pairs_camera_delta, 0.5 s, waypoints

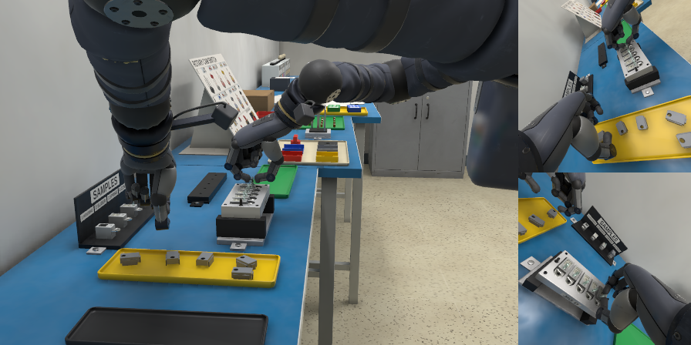R -15 19 957, -6 90 43, -99 -11 10, 1, tips 18 34 106, 19 55 108, 7 44 65, -10 42 57, -22 41 52. L -138 75 768, 1 97 25, 14 25 -96, 23, tips 17 -21 107, 16 -73 108, 6 -44 74, -10 -41 66, -21 -39 59. Base. Camera 331, -1 -97 -26

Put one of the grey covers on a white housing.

R: position x=+3 y=-42 z=+6 rotation rx=-1.0 ry=+0.2 rz=-0.5 grip=+5 thumb thumb_x=+0 thumb_y=-2 thumb_z=+1 index index_x=-1 index_y=+7 index_z=+0 middle middle_x=+0 middle_y=-1 middle_z=+9 ring ring_x=+0 ring_y=+0 ring_z=+6 little little_x=+1 little_y=-2 little_z=+6 | L: position x=+5 y=+44 z=+11 rotation rx=+0.0 ry=-0.7 rz=-0.2 grip=+1 thumb thumb_x=+0 thumb_y=+0 thumb_z=+0 index index_x=+0 index_y=+0 index_z=+0 middle middle_x=+0 middle_y=+0 middle_z=-1 ring ring_x=+0 ring_y=+0 ring_z=+0 little little_x=+0 little_y=+0 little_z=+0 | base forward=+0 left=+0 turn_left=+0.0
